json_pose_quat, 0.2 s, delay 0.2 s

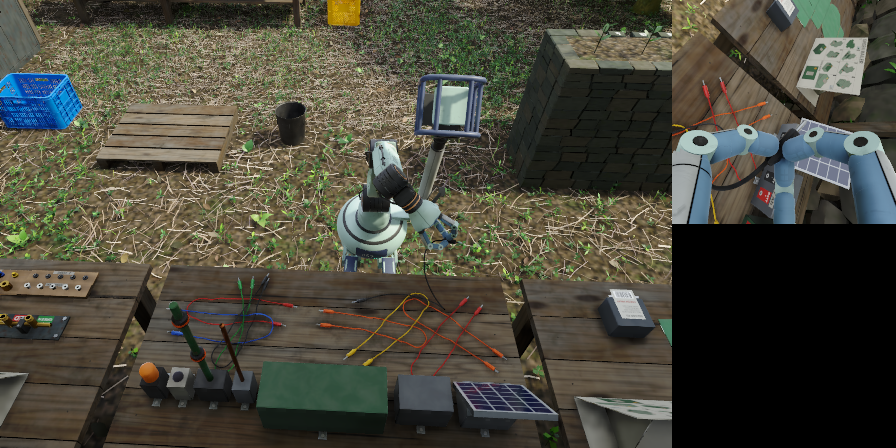R 505 186 390, 27 72 -64, 92 1 40, 7, tips 0 -14 132, 7 3 128, -11 7 133. Base. Camera 1340 -92 1359, -67 -4 -74, -6 100 0
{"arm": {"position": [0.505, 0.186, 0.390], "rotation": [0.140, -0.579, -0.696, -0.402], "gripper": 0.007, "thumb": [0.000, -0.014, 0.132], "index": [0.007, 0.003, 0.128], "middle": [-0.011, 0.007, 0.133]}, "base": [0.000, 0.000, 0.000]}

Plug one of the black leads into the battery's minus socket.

{"arm": {"position": [0.548, 0.217, 0.286], "rotation": [0.084, -0.667, -0.659, -0.336], "gripper": 0.000, "thumb": [-0.001, -0.006, 0.126], "index": [0.008, 0.004, 0.130], "middle": [-0.003, -0.002, 0.125]}}
